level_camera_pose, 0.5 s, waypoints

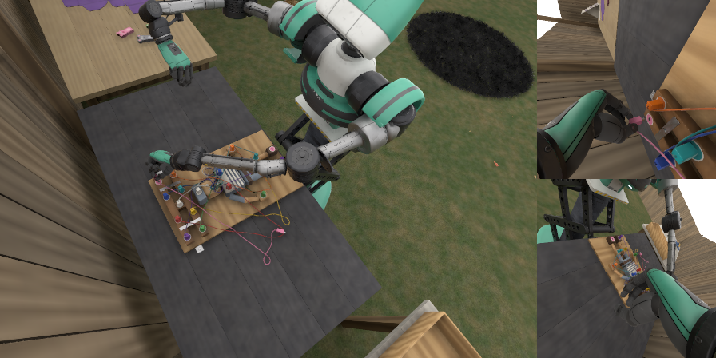R -233 704 749, -11 98 -17, 83 0 -56, 11, tips 22 31 124, 21 63 126, 5 50 120, -9 33 67, -20 34 60. L -305 855 441, -57 72 -40, 57 0 -82, 1, tips 22 -36 125, 21 -59 127, 5 -44 117, -9 -33 67, -20 -34 60. Base. Camera 928, 11 88 46, 99 -12 0
R442676437489598483583500444011t500500500i500500500m500500500r500500500l500500500 L424714360443572460557500418001t500500500i500500500m500500500r500500500l500500500 B500500500

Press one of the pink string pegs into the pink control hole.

R442676437489598482583500445011l501500500 L424716360443571460557499418000t501493498i500507498r500500501l501500500
